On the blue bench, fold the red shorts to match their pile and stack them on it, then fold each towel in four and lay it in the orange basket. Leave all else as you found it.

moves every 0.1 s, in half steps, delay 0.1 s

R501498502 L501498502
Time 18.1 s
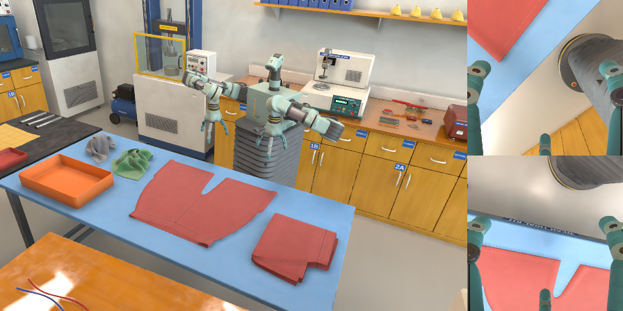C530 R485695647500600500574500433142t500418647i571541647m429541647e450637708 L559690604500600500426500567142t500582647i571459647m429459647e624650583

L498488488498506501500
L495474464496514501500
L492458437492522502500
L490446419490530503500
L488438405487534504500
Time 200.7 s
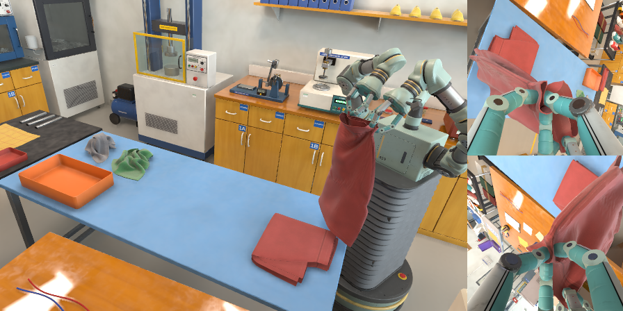C530 R614606522441573466577537448006t500500645i513512646m488509641e641596603 L625606496436574482438436455005t500501645i509489645m486493642e713607487

B496570442
B496568444
B496563447
B496558451
B496551457
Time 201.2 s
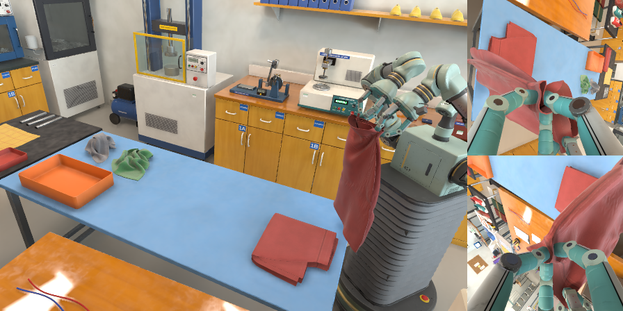C530 R622606516435573478565538434006t500500645i513512646m488509641e664596592 L627606489433574495431435468005t500501645i509488645m486493642e711607464

B496543464
B497533472
B498524480
B499513489
B500507494
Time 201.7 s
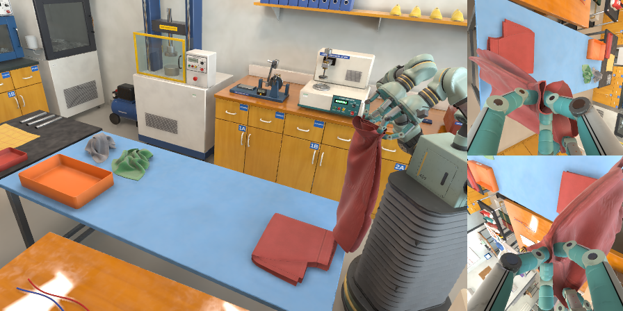C530 R626606513433573486557538427006t500500645i513511646m488509641e676596584 L628606486433574503427435477005t500501645i509488645m486493642e708607451

B502509493
B504518484
B507529475
B510540466
B512550459
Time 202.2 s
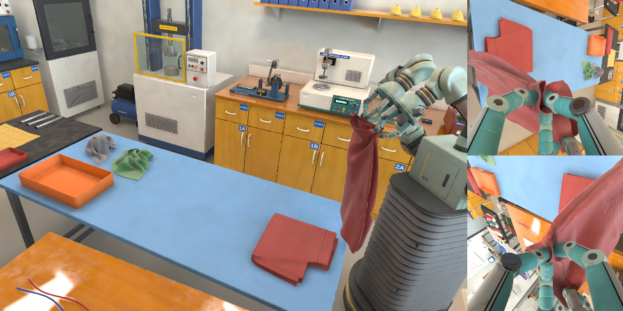C530 R624606514433573488553537424006t500500645i513511646m488509641e679596579 L625606487433574506426435481005t500501645i509488645m486493642e705607445

B514557453
B516562448
B518565444
B519567441
B519568441
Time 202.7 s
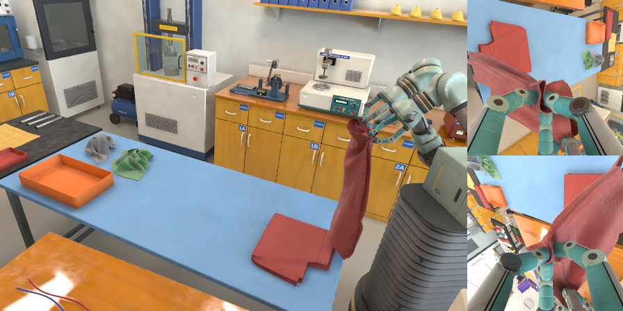C530 R620606505432573500540538416006t500500645i513511646m488509641e684596562 L616606478435574517424435492005t500501645i509488644m486493642e688607426

B518568441
B517566444
B516562447
B515556453
B513548459
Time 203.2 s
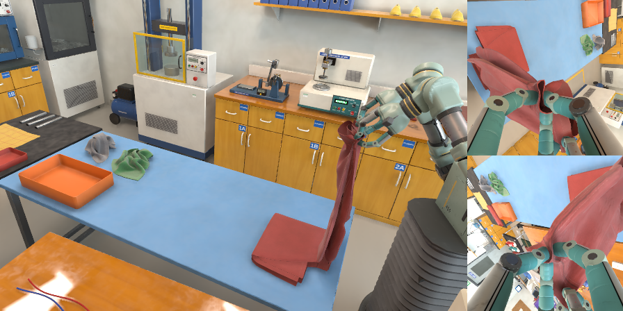C530 R613606498433573514523538410006t500500645i513511647m488509641e687596542 L604606472440574530424435507005t500501645i508488644m485493642e664607408

B510539466
Ri461474464 B507530474
B505520483
B502510492
hold
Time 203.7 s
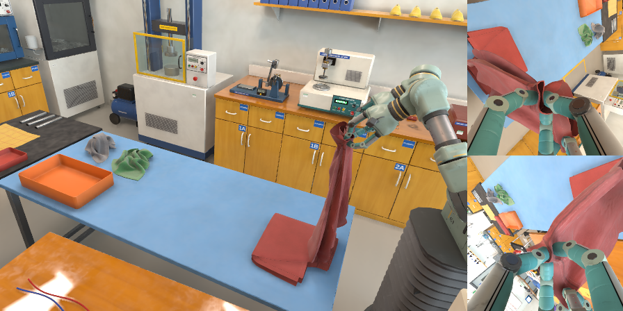C530 R608606495435573521513538408006t500500645i513511647m488509641e687595531 L596606470444574536425436516005t500501645i508488644m485493642e649607400

hold
hold
hold
hold
hold
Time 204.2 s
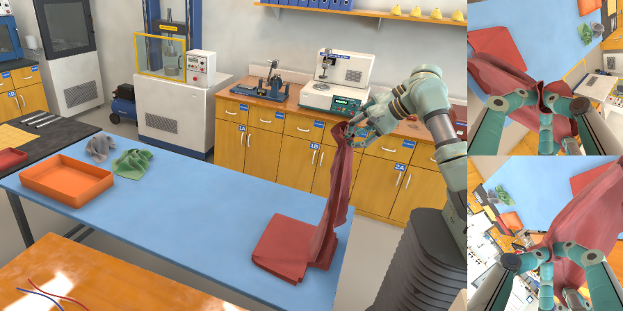C530 R609606496435573521512537408006t500500645i513511647m488509641e687596530 L597606471444574536425435516005t500501645i508488644m485493642e649607399

hold
hold
hold
hold
L503498501
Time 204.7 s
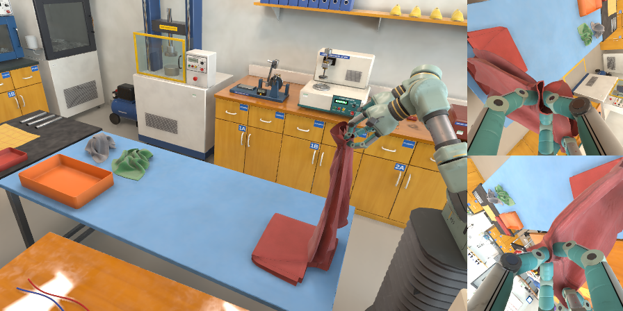C530 R608606495435573521512538408006t500500645i513511647m488509641e687596530 L596606470444574536425435516005t500501645i508488644m485493642e649607399

hold
hold
hold
L504496501
hold
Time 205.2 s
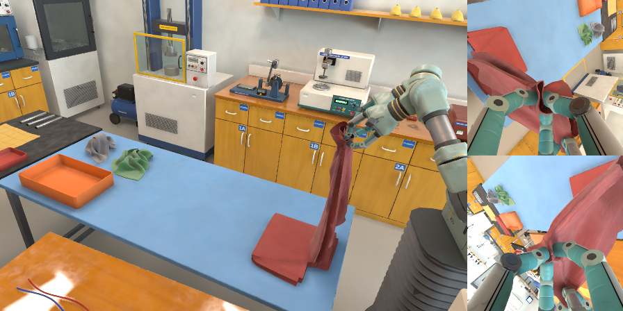C530 R608606495435573521512538408006t500500645i513511647m488509641e687596530 L596606470444574536425435516005t500501645i508488644m485493642e649607399

hold
hold
hold
hold
hold
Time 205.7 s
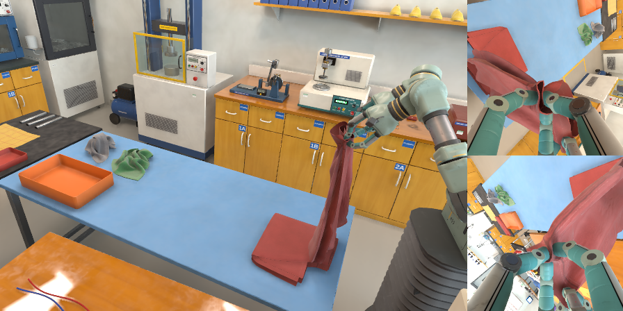C530 R608606495435573521512538408006t500500645i513511647m488509641e687596530 L596606470444574536425435516005t500501645i508488644m485493642e649607399

hold
hold
hold
hold
hold
